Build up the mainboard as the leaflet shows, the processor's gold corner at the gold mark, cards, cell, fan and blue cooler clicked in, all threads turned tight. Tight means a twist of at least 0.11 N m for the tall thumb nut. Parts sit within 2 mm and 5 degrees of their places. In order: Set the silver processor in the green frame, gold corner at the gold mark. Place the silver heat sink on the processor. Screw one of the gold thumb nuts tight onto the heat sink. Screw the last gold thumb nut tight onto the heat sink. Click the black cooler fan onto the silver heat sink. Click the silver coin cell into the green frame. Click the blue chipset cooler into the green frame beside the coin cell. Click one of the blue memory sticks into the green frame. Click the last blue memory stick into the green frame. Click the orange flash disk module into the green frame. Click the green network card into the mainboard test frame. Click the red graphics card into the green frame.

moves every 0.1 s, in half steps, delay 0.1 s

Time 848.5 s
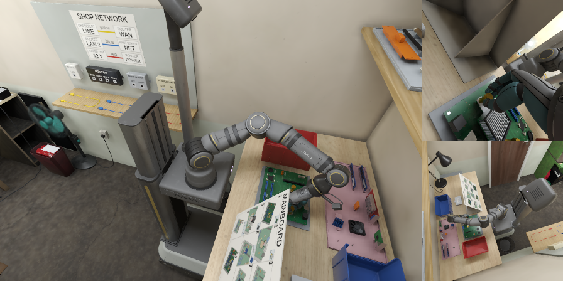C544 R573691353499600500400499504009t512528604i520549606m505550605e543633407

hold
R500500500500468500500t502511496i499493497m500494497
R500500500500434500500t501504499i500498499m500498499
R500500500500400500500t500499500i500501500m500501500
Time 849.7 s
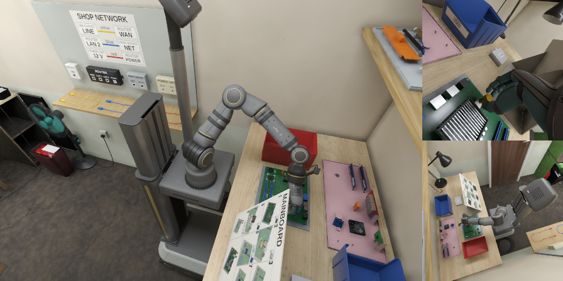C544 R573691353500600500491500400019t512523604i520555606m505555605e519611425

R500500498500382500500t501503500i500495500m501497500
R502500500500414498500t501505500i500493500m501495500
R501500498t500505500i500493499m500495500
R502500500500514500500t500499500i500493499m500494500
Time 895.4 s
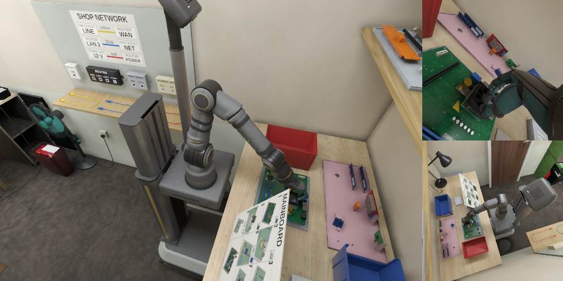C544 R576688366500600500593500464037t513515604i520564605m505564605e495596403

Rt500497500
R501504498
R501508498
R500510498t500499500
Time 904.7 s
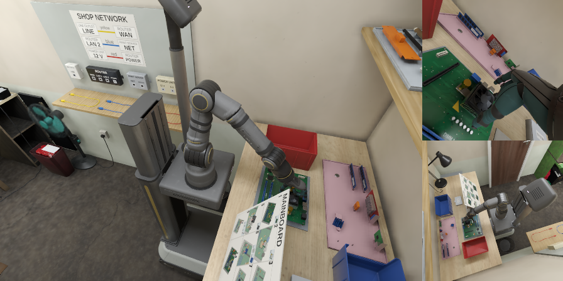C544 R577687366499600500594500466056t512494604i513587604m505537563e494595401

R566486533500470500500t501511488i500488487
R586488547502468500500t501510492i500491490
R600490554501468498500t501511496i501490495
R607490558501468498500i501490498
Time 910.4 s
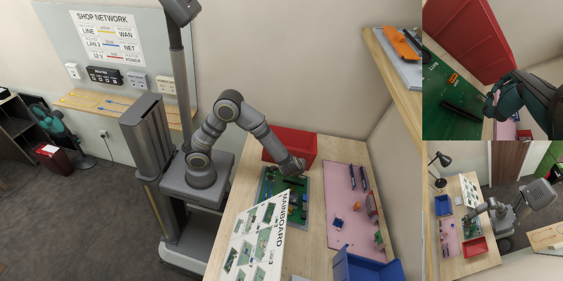C544 R591693397529596499556484581008t514525590i515552592m505538552e513601395

R398508537497476511500
R413510540497476521500
R435512538497476530500
R451514537498476533500
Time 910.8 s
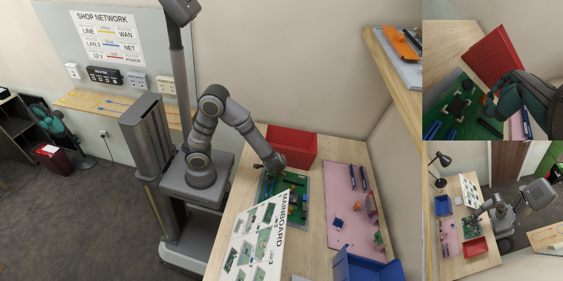C544 R572695404522598501544489589008t514525590i515552592m505538552e501597396

R471518526496478534500
R485520516497482530500
R496518507496490519500
R499514502500496508500
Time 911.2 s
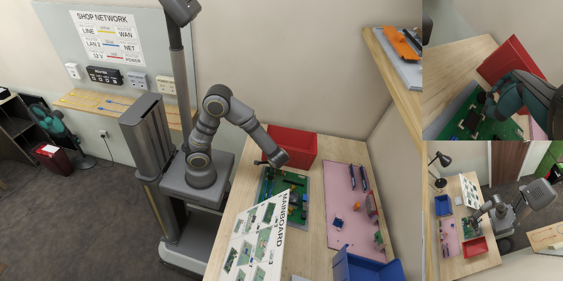C544 R566698408502600500533499594008t514525590i515552592m505538552e504597397

R500510500
R500508498
hold
R500504498
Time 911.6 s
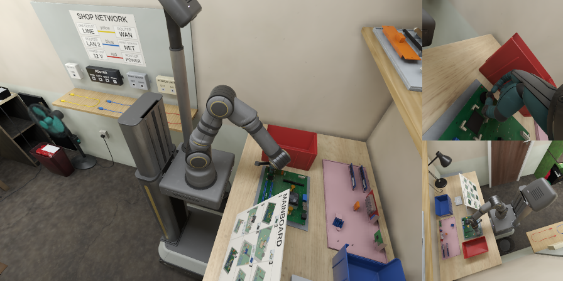C544 R566700409500600500532500595008t514525590i515552592m505538552e507598397

hold
R500502500
hold
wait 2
R498502499
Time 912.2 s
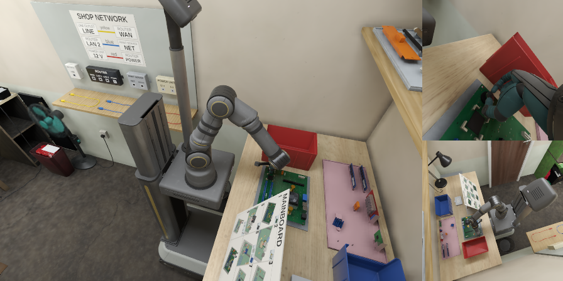C544 R566701409500600500532500595008t514525590i515552592m505538552e507598397

R498506499t501507498
R498508499e506502509
R500508498
R500508500
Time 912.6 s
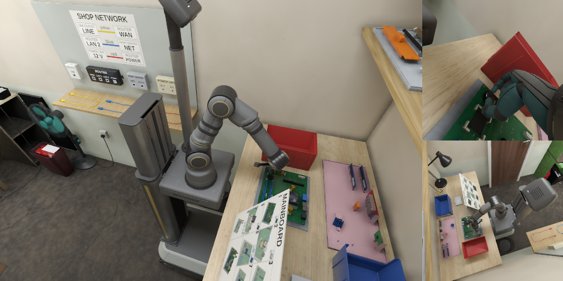C544 R565702409500600500532500595008t515525591i515552592m505538552e508599398

R500508498
R500506498
hold
hold
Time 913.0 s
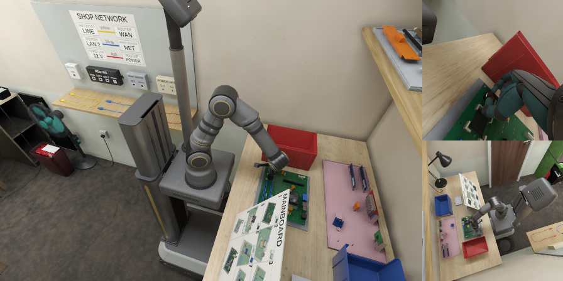C544 R565703409500600500532500595008t514525591i515552592m505538552e509599398

Rt501505498i501495498
Rt500502499i500498499
Rt500499500i500501500
Rt500498500
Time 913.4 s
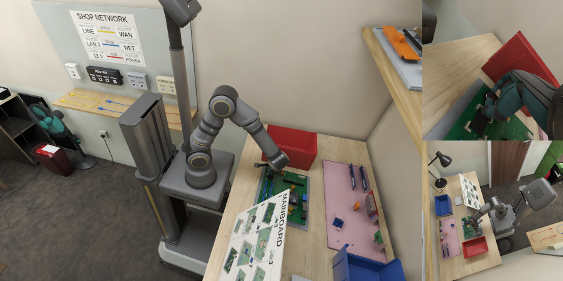C544 R565703409500600500532500595008t514525591i515552591m505538552e509599398

Rt500497500i500502500
Rt500497500i500503500
Rt499497501i499504501
Rt499497501
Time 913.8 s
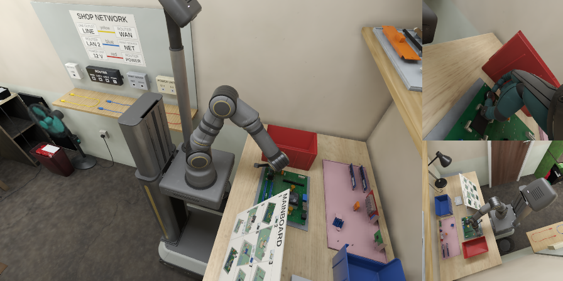C544 R565703409500600500532500595011t514522590i515554591m505538552e509599398

Rt500498501i499503501
R501496498t500501500
R503492497t501503499i500498500m500499510
Rt501505499i501495500
R501496498t501505500i501495500
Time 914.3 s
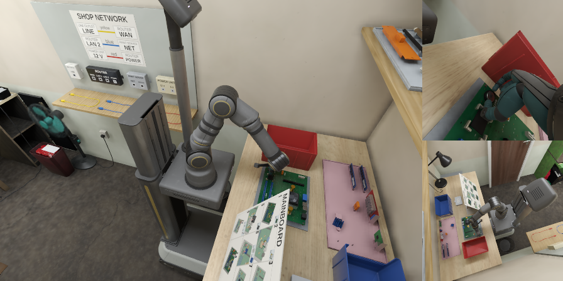C544 R565703409500600500532500595013t514521591i514557592m505537555e509599398

Ri500495500
Rt500502500i500495500
Rt500502500i501495500
Rt500502500i501495500
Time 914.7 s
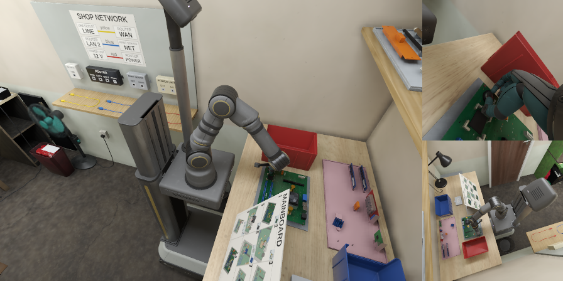C544 R566702409500600500532500595005t515526591i515551592m505537562e508599398

Rt500503500i501495500
Rt500503500i500495500
Rt500504500
Rt500504500
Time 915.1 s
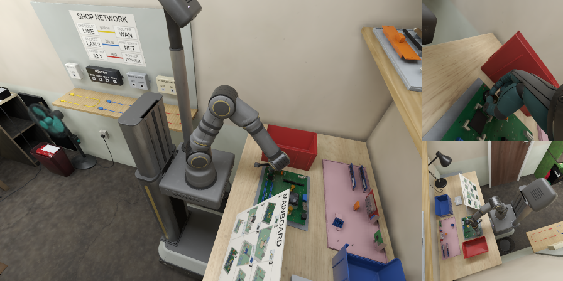C544 R566702409500600500532500595000t515529591i516545592m505537562e508599398

Rt500505500
Rt500505500
R500504498t500500499i500499499
R500510498t500503497i501495497m500500499
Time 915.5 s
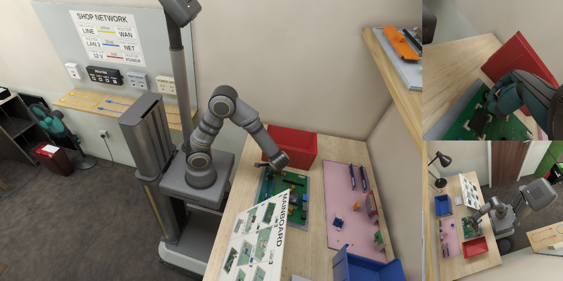C544 R566702409500600500532500595000t515533591i516543592m505537562e508599398

R501512498t501507495i502492495m500500497
R501514498t501509495i502491495
R501516498m500500497
R500520498m500500497
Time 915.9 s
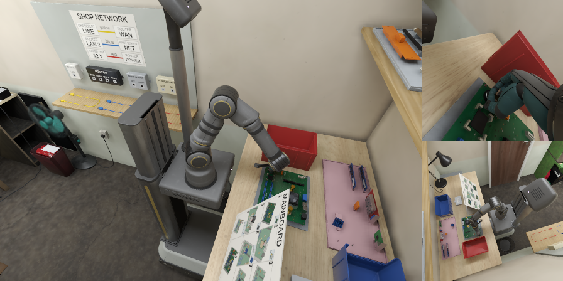C544 R566703409500600500532499595000t515534590i516542590m505537560e509599398

R500524498
R500528498m500500497
hold
R499524496m500500498
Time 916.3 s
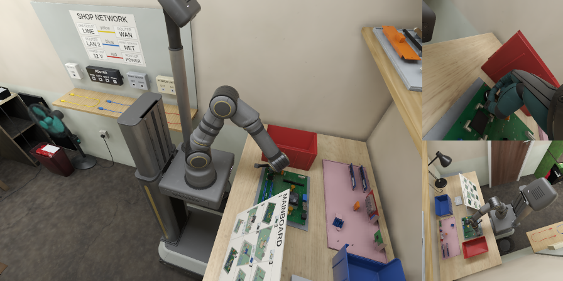C544 R566703409501600501533499595000t515533588i517542589m506537556e510599398

R499510496m500500498
R499492496m500500498
R499476496m500501498
R500462498
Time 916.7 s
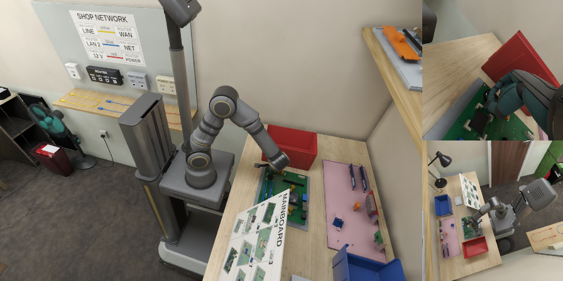C544 R566702409500600500532500595000t515533590i516541590m506537554e509599398

R500454500
R500456500
R501470498
R501486498
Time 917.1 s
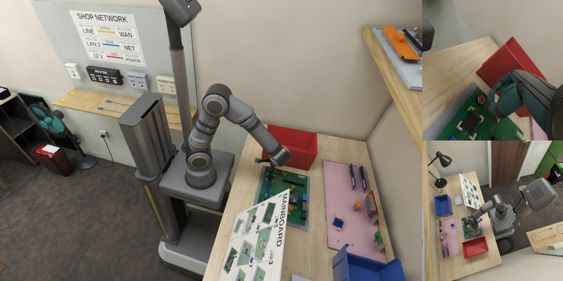C544 R566695409500600500532500595000t515533590i516541591m506538553e503597398

hold
hold
R500492498t501503498i501497498m500501498
R500484498t500501499i500499499m499500500
R500478498i500500499m500499502
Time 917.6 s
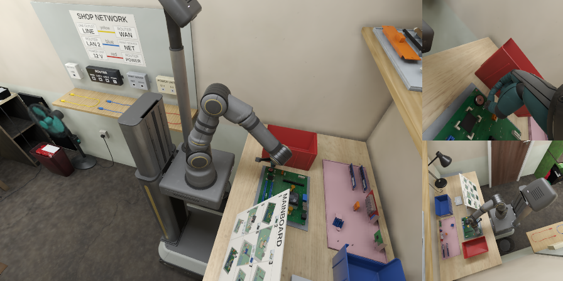C544 R566693409500600500532500595000t515533590i516541591m506538552e502597398

R502480500m500499504
R501480498
R501480498m500500503
R500478498
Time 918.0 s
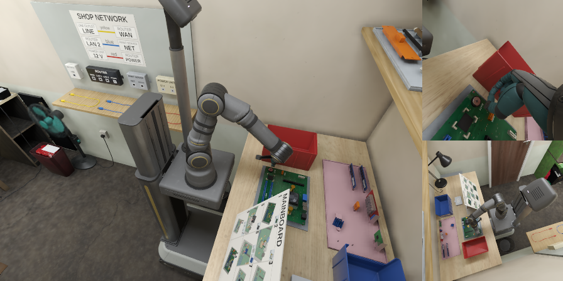C544 R566690408500600500532500595000t514533590i516543591m505537555e500596398

R500478500
R500478500
R500480500
R500480498
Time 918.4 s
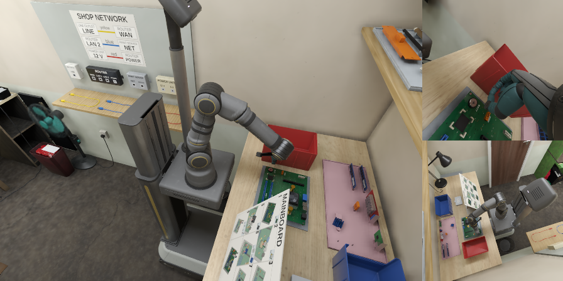C544 R566686409500600500532500595000t514533590i516543591m505537557e497595397

R501478498
R501478498
R501480498
R500480498
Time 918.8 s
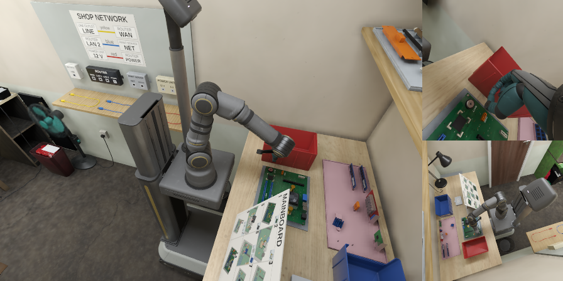C544 R566682408500600500532500595000t514533590i516543591m505537557e495595397

R500478500i500498500
R500478500
R500480500
R501480498
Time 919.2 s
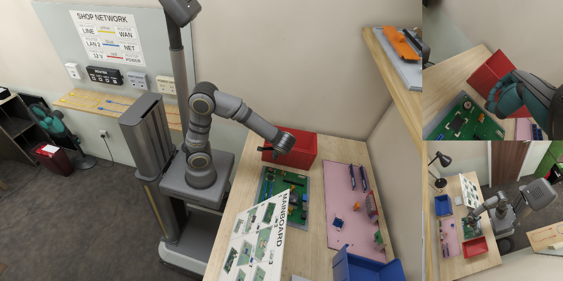C544 R566678409500600500532500595000t514533590i516542591m505537557e492595397

R501480498
R500486498
hold
hold
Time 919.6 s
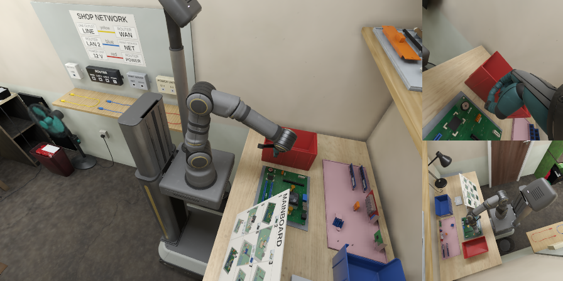C544 R566674409500600500532500595000t514533590i516542591m505537557e491595397

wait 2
Rt500499503i499503505m500499503
Rt500486512i498517513m499498517
Rt495471515i499532514m498519540
Rt499465510i504534508m498546543
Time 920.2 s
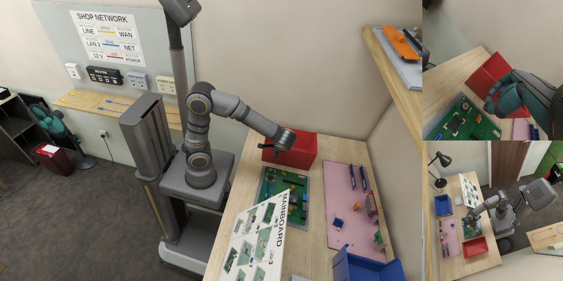C544 R566674409500600500532500595006t514525598i514553602m505534568e491595397

Rt500472502i503526500m500546528
Rt501483498i505513498m502531508
Rt500491498i503507498m502516500
Rm501510499
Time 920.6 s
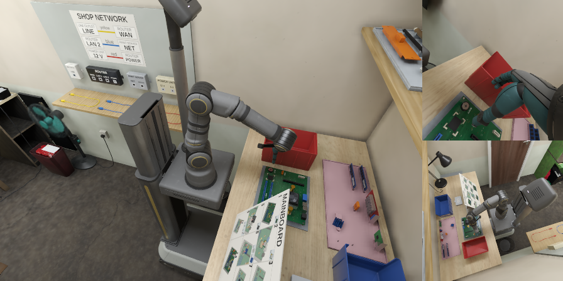C544 R566674409500600500532500595079t513492604i519585605m505582606e491595397

Rm500506500
hold
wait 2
R501500498500502500500t500502501m500499500
R506502492499514496500t500511501i500491501m500493500
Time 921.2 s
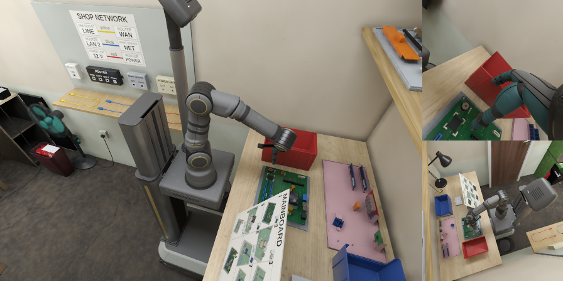C544 R566674409500600500532500595081t513489603i520587604m505590605e491595397

R513504485500530492500t500516501i500485501m500488500
R517506475502538489500t500511501i500486501m500488500
R523508468503542489500t500508500i500488500m500488500
R530510462503542489500i500496500m500488500
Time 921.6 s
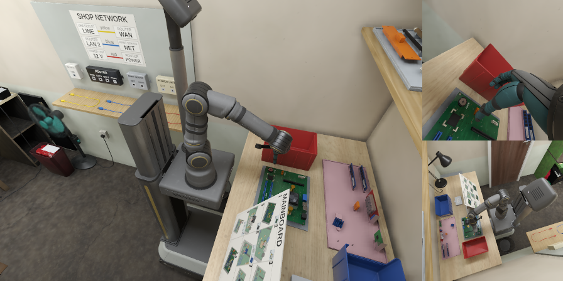C544 R568675406505600500549497587059t512504607i520573606m505577605e488594397

R537514456503542489500t500502498i500496500m500495500
R541516447502542489500t500506500m500495500
R545518440502542491500t500503500i500496499
R548518437502542493500t500501500i500499500
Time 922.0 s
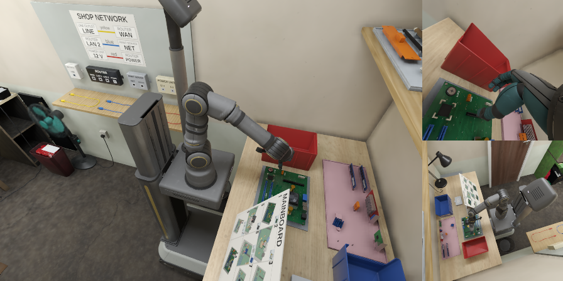C544 R574678399511599500568492573049t512507605i520568606m505569605e488594396

R552518436503542495500i500499500
R552518436503542497500t501507499i500497500m500496499
R552518436502542500500t500502500i500501500m500499500
R552518436502544500500t500503500i500499500m500499500
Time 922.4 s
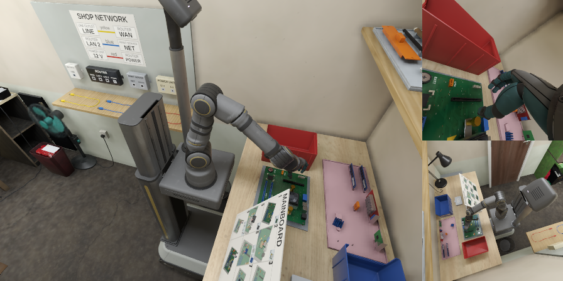C544 R585681385514599499587489549041t513512604i520565605m505565605e495595396

R552518436504544499500t500499500i500502500m500502500
R552518436504544499500
R552518436503542497500
R554518435503542497500
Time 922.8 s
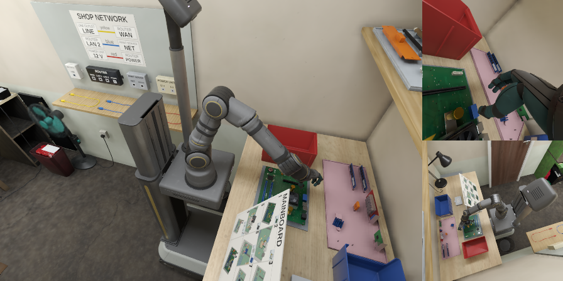C544 R594685373513599497597488523042t513512604i520566605m505567605e504598395

R552518436503542497500
R552520436504542499500
R551518438504544499500t500501500
R549518441504544501500e559534512
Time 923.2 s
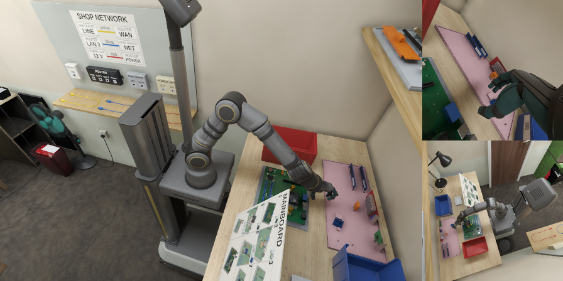C544 R604689361513599496599487495043t513511604i520567605m505567605e514602394

R546516445505542505500e561540524
R542516451506540507500e563546532
R539516456506542507500
R534516461506542507500
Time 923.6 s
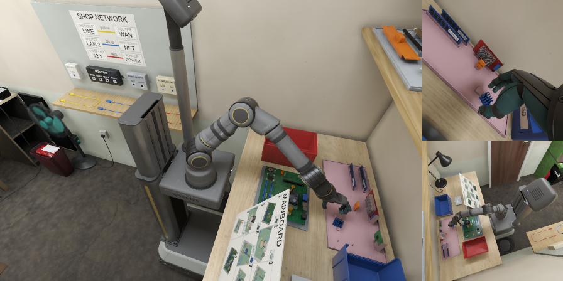C544 R612692351508600497594491468042t513512604i520567605m505567605e526609398

R529514466506542509500
R524514472504542509500
R518516479504540509500
R511518487501528506500
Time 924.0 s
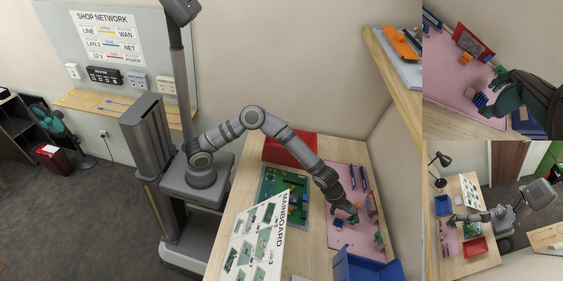C544 R617695345502600499583498444042t513512604i520567605m505567605e536620405

R504518493
R500512498500504500500
hold
R500502500
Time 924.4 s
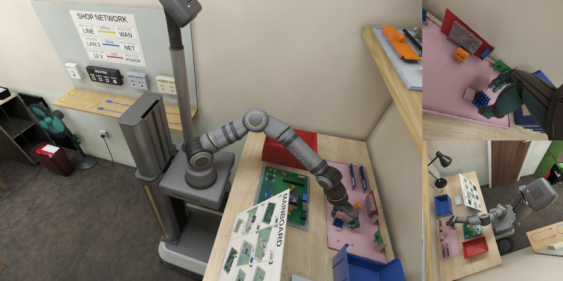C544 R618698344500600500577500437042t513512604i520567605m505567605e540627407

hold
R500500498
hold
R498508499
R500516498500498500500
R500520498
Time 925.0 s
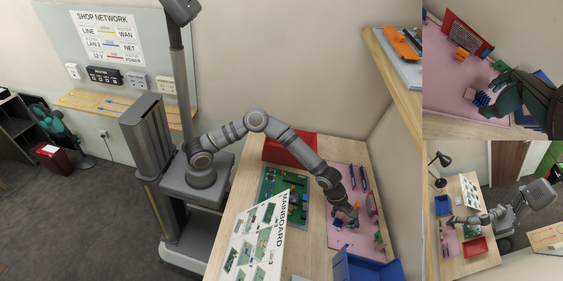C544 R618699345500600500577500437042t513512604i520567605m505567605e540627407

R500516498
R500512500
R500508500
hold
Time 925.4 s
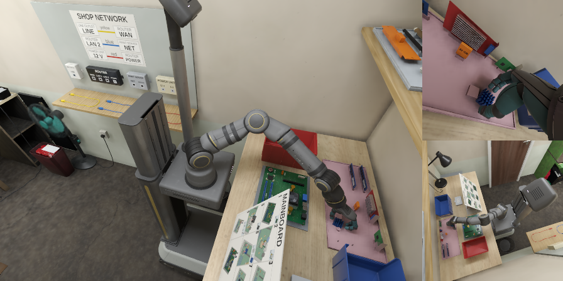C544 R618702345500600500578500437042t513512604i520567605m505567605e541628407

R500502498
Rt500503500i500497500m500498500
Rt500505500i500495500m500495500
Ri500495500
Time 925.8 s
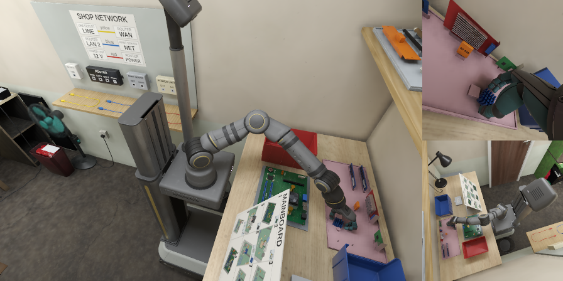C544 R618703345500600500578500437041t513513604i520566605m505567605e541628406

Rt500504500i500495500m500495500
Rt500504500i500495500m500495500
Rt500504500i500495500m500495500
Rt500504500i500495500m500495500
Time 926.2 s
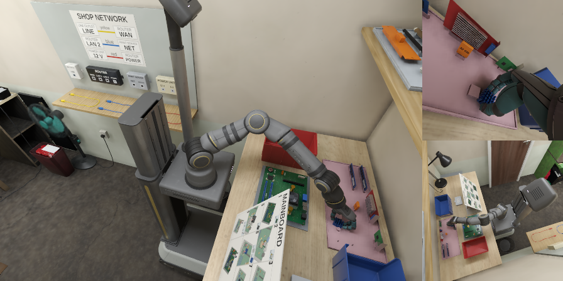C544 R618703345500600500578500437031t513517604i520560605m505561605e541628406

Rt500501500i500499500m501500500
Rt500511497i499495498m500496498
Rt502521494i499490497m500492497
R498496499t502527491i498487496m499488495
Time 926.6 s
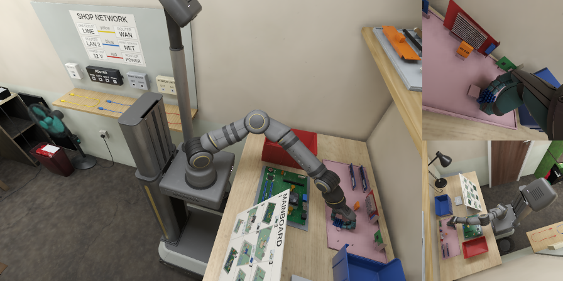C544 R618703345500600500578500437028t513518605i520558606m506558605e541628406

R498484499500494498500
R498468500499486496500i498486496m499487495
R498450500496474493500
R495436503496464491500t503526491
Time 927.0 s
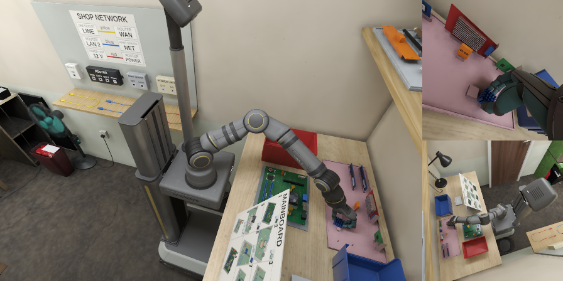C544 R618700345501600500580499440025t513521604i519557605m505558605e539625405

R488422509494458491500e449434467
R478416518494456491500e440434473
R464418531494456491500e427432481
R453426542494456491500e418432485
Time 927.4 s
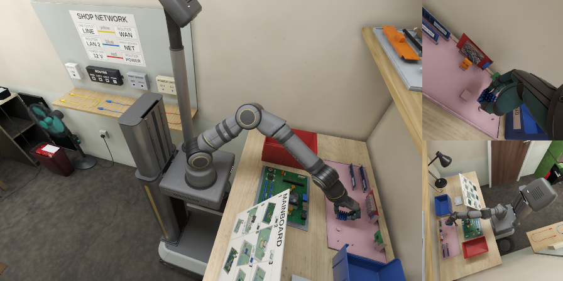C544 R617689346506600497591493459024t513520604i519557605m505557605e531614400

R441442553494454493500
R433456562493454498500
R428470567494454501500
R427478571497454503500
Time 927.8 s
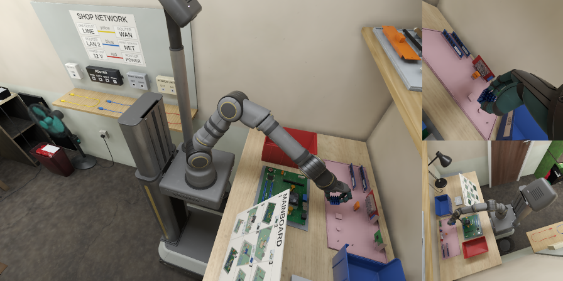C544 R607675356513599495599486490024t513520604i519557605m505557605e514602397

R425488572497454503500
R423494572497454503500
R423498572497456503500
R423502572497456503500
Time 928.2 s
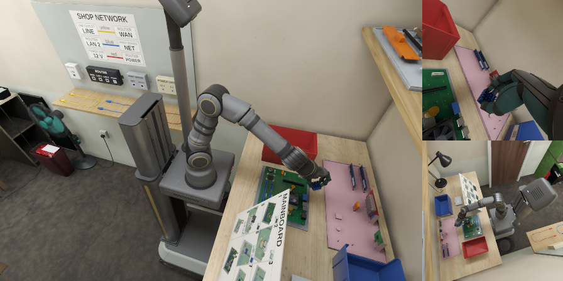C544 R593672369514599496597487520024t513520604i519557605m505557605e499596396

R425508572497454503500
R425514572497454503500
R426520569497454505500
R430528567499454504500
